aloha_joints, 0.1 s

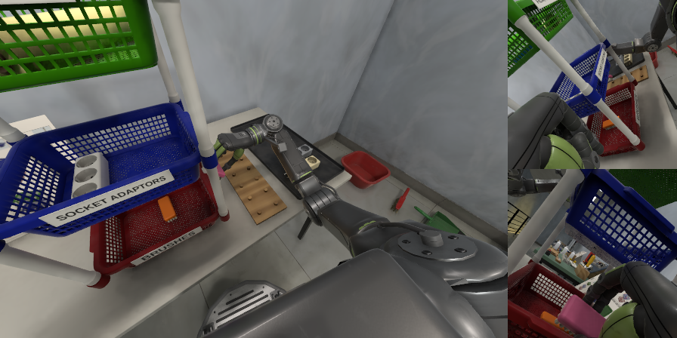R joints 39 16 -12 80 106 -93 -64, 467 -57 146, -13 70 -70, -10 69 71, 31, tips 15 21 125, 24 67 125, 6 66 126, -10 43 56, -22 42 51. L joints 111 114 -65 106 145 -102 -42, 197 423 342, 15 -27 -95, -48 82 -30, 0, tips 21 -44 80, 17 -48 124, 6 -44 74, -10 -40 66, -22 -39 59. Torso joints 305. Base. Head -22 48. Camera 93 -29 532, 62 -25 -74, -38 -93 0
[1.942, 1.998, -1.140, 1.848, 2.528, -1.776, -0.739, 0.00, 0.021, -0.044, 0.080, 0.017, -0.048, 0.124, 0.006, -0.044, 0.074, -0.010, -0.040, 0.066, -0.022, -0.039, 0.059, 0.682, 0.283, -0.218, 1.394, 1.848, -1.620, -1.109, 0.33, 0.015, 0.021, 0.125, 0.024, 0.067, 0.125, 0.006, 0.066, 0.126, -0.010, 0.043, 0.056, -0.022, 0.042, 0.051, 0.305, 0.000, 0.000, 0.000, -0.385, 0.837]

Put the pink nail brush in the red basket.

[1.942, 1.997, -1.138, 1.848, 2.528, -1.776, -0.736, 0.00, 0.022, -0.045, 0.081, 0.017, -0.048, 0.125, 0.006, -0.044, 0.074, -0.010, -0.040, 0.066, -0.022, -0.038, 0.060, 0.637, 0.217, -0.281, 1.420, 1.864, -1.495, -1.106, 0.17, 0.016, 0.036, 0.121, 0.023, 0.060, 0.124, 0.006, 0.059, 0.123, -0.010, 0.044, 0.056, -0.022, 0.042, 0.051, 0.305, 0.000, 0.000, 0.000, -0.384, 0.837]
